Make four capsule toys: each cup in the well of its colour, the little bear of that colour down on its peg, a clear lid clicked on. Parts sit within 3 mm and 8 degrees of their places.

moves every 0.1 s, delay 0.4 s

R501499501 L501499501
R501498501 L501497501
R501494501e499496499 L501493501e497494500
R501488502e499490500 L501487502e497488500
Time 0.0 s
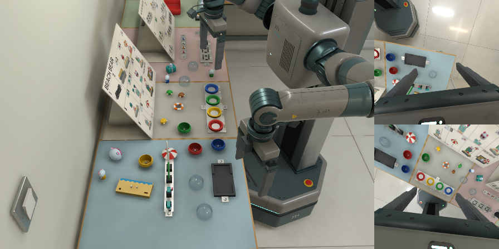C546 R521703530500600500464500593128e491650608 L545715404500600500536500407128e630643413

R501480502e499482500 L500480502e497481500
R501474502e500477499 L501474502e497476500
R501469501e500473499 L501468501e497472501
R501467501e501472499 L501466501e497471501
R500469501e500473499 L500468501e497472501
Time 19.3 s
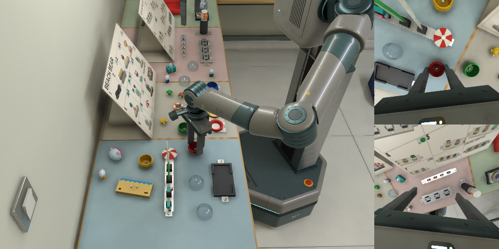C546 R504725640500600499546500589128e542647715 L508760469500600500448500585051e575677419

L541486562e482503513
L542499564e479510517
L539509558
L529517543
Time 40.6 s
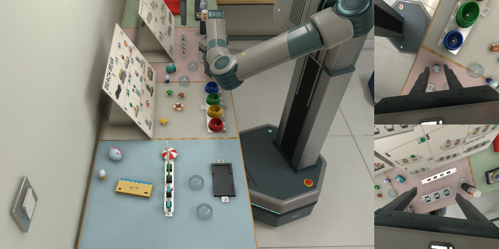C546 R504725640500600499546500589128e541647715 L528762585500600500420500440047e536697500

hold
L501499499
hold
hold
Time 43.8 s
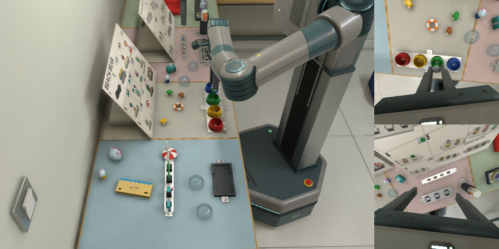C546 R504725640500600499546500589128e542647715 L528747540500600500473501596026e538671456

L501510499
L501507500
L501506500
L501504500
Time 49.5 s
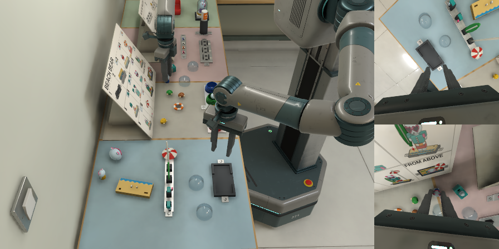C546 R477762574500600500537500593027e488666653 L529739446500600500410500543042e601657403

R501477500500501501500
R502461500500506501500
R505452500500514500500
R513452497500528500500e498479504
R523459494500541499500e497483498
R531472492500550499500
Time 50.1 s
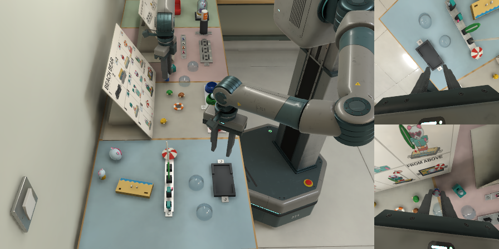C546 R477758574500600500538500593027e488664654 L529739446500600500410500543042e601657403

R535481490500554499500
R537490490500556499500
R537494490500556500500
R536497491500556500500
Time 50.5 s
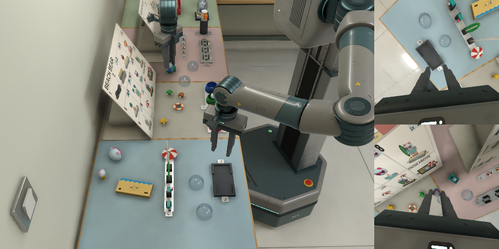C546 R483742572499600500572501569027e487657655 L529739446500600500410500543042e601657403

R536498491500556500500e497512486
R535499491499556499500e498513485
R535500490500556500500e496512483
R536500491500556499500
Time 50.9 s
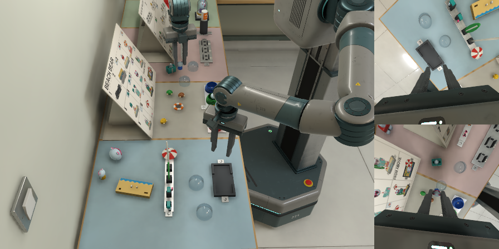C546 R495740568499600500599500512027e486660652 L529739446500600500410500543042e601657403

R537500490500556500500
R537500490500556500500
R539502490500555500500
R538504490500551500500
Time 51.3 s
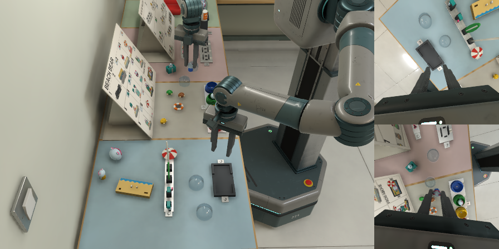C546 R507740565500600500587500450027e485664647 L529739446500600500410500543042e601657403

R536506491500545500500e502525474
R529509492500536500500e502521479
R521511495499527499500
R512509498500516500500
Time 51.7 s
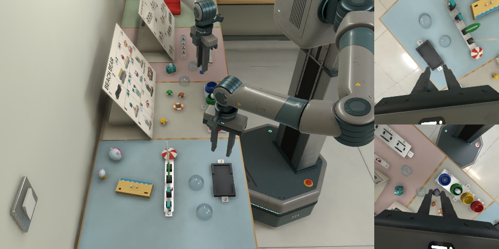C546 R519740561500600500540500408027e485672639 L529739446500600500410500543042e601657403

R506505500500508500500
hold
hold
hold
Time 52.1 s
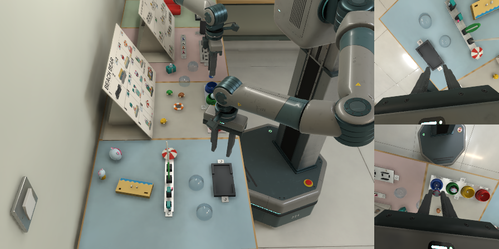C546 R527744559500600500506500400027e486679633 L529739446500600500410500543042e601657403

R501509502
R501519503
R501529503
R501531503
R501527502
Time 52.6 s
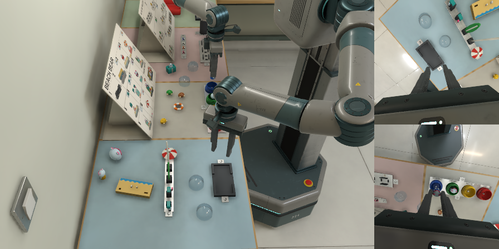C546 R528744559500600500504500400027e487680633 L529739446500600500410500543042e601657403

R501521501499500500500
R501514501
R501510501
R500507501
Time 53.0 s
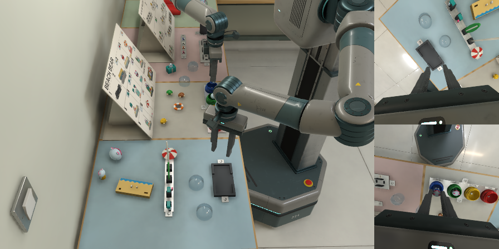C546 R528752559500600500504500400027e488684634 L529739446500600500410500543042e601657403

R500507501
hold
hold
hold
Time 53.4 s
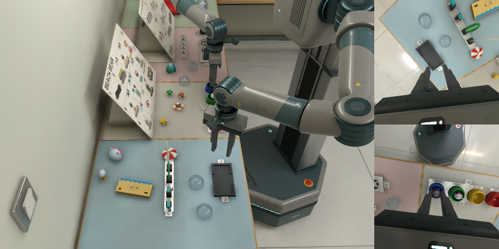C546 R528758559500600500504500400027e490688636 L529739446500600500410500543042e601657403

R501499501500500500515
Re498496498
hold
hold
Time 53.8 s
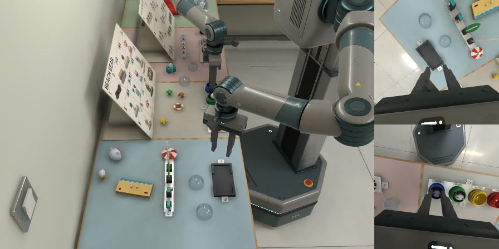C546 R528760559500600500504500400027e491689636 L529739446500600500410500543042e601657403

hold
hold
hold
R500488501
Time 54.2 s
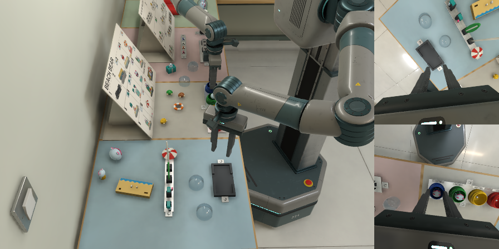C546 R528760560500600500504500400042e490688635 L529739446500600500410500543042e601657403

R500475501500499500500
R498457501500497500500
R497443502500495500505
R489432503500493500500e485452498
R481428505500491500500e485444507
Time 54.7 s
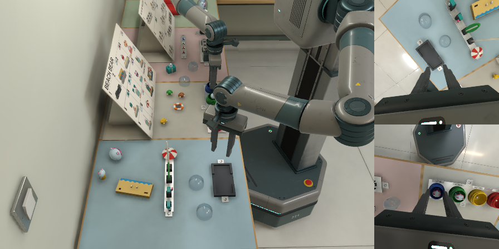C546 R528758560500600500504500400042e490687635 L529739446500600500410500543042e601657403

R465434508500490500500
R452444510500489500500
R437461513500488500500
R428474515500488500500
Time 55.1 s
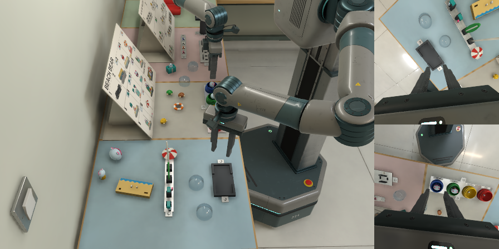C546 R525739560500600500510500400047e485673635 L529739446500600500410500543042e601657403

R423485519500487500500
R421490521500487500500
R421494524500486501500
R422496528500486501500e507491522
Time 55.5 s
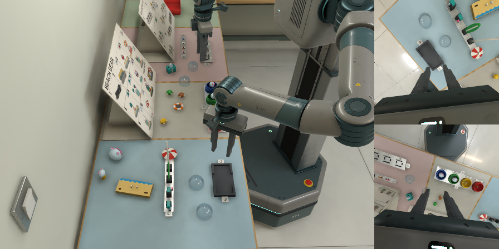C546 R512723562500600499521499402047e484661643 L529739446500600500410500543042e601657403

R424498533500486501500e507492521
R427500539500486501500e507493519
R430501546500486502500 L501499501
R434502551500485502500
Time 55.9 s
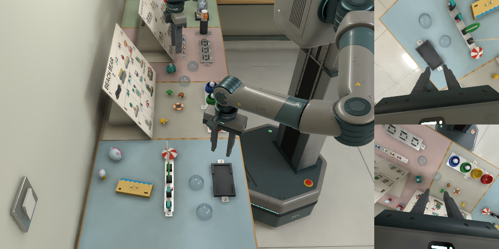C546 R486719569501600500535499407047e487657654 L529739446500600500410500543042e601657403

R440504554500486502500
R446507556500487501500
R452509556501488501500
R457511556501489501500
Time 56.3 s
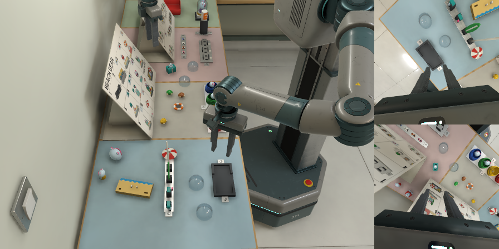C546 R458719583501600499552499415047e490654663 L529739446500600500410500543042e601657403

R463516552501490502500
R468523547501491502500
R475529538501493501500
R482534529501494501500
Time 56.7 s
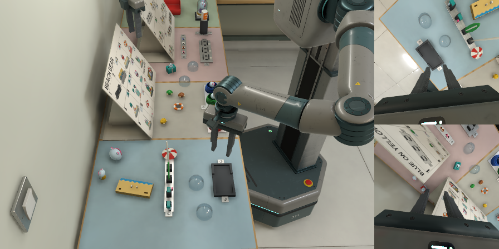C546 R440721601501600499564499424047e493654668 L529739446500600500410500543042e601657403

R488535521500495501500
R493535516500496501500
R495534512500497501500
R497534509500497501500
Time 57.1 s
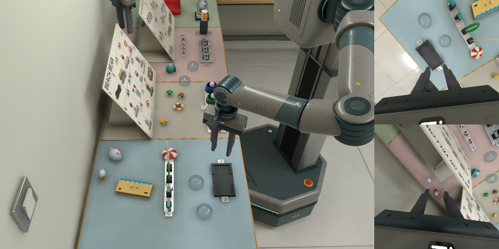C546 R429728616501600500572499430047e494657671 L529739446500600500410500543042e601657403

R498533506500497501500
R499533504500497501500
R499530503
R500526502500498500500e497510491
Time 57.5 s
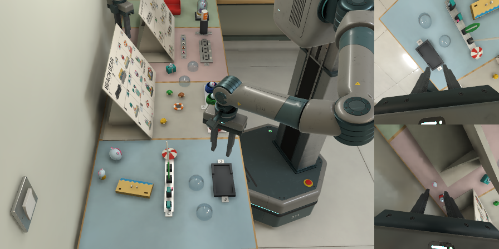C546 R426740621500600499575499434047e495662670 L529739446500600500410500543042e601657403

R500517501
hold
hold
hold
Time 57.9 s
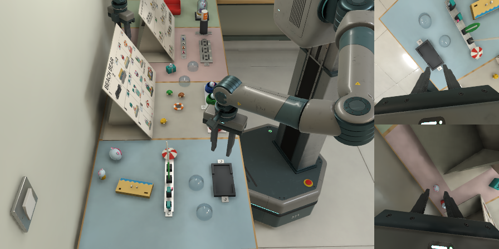C546 R425750623500600499577500436047e495666669 L529739446500600500410500543042e601657403

hold
hold
hold
hold
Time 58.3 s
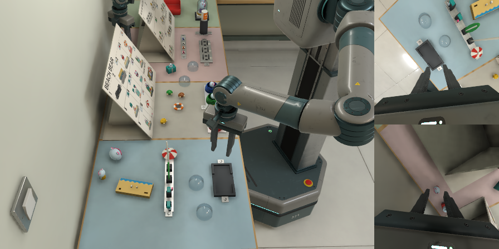C546 R425755623500600499577500437047e495667668 L529739446500600500410500543042e601657403

hold
R503508500500501500500
R504516500500502500500
R504520500
R502517500500502501500
R501510500
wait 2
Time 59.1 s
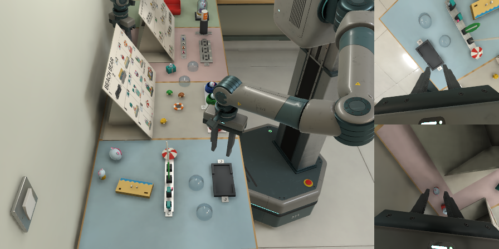C546 R426758623500600500577499436047e495668668 L529739446500600500410500543042e601657403

R501499500500500500471
hold
hold
hold
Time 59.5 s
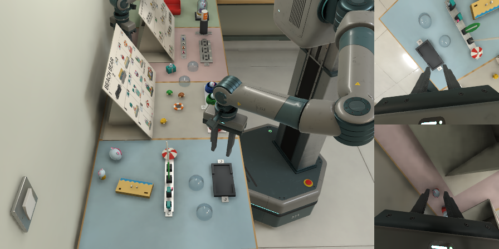C546 R426762623500600500576500435047e495671667 L529739446500600500410500543042e601657403

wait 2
R501489501
R501479501
R501469501
R502465500
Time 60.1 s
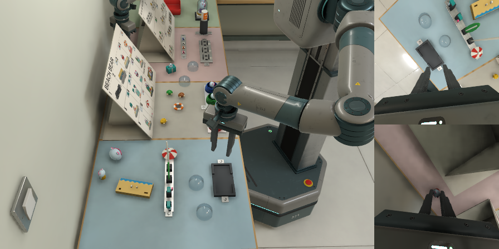C546 R426762623500600500576500435022e495671667 L529739446500600500410500543042e601657403

R501463499500498500500
R501462498500496500500
R501462496
R502462492
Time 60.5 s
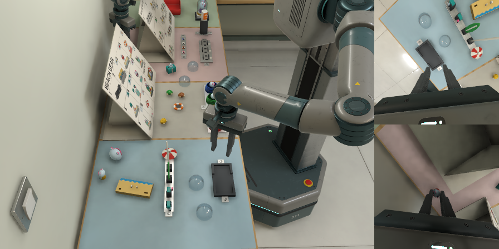C546 R426756623500600500576500435022e495668669 L529739446500600500410500543042e601657403

R503462488500500499500
R505462484500502499500
R508462479
R513462474501499500500
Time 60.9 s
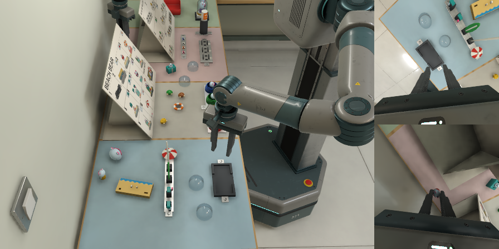C546 R426743622499600499578500437022e496663671 L529739446500600500410500543042e601657403

R521462467501492500500
R530463462500483500500
R538470458500474500500e496487494
R544480456500467499500
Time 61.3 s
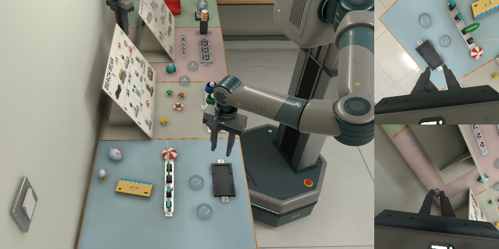C546 R427731616500600499577500436022e494658670 L529739446500600500410500543042e601657403

R547492454500463499500
R549501454500459499500
R552504452500454499500
R555504449500448499500
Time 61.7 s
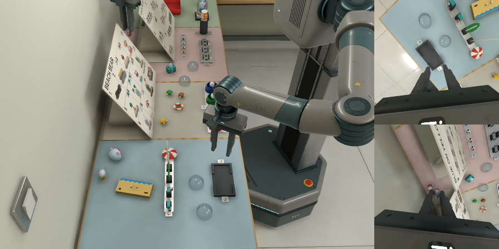C546 R438719602499600500591501458022e493653668 L529739446500600500410500543042e601657403

R557503446500445499500
R558503443500443499500e485501463
R558503441500443499500e484502456
R557504440500443499500
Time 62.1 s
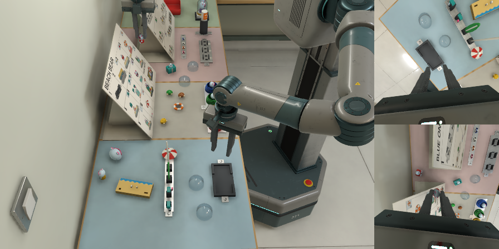C546 R453720588499600500600501500022e491653665 L529739446500600500410500543042e601657403

R556506439500444499500
R555508439499444499500
R554512439499444500500
R554514440499444500500
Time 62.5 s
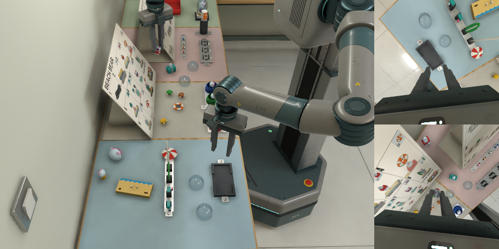C546 R474721566499600500573500568022e485654650 L529739446500600500410500543042e601657403

R555512440500446500500
R556508440500448500500
R556509440500449500500e504505425
R555513441499449500500e509506425
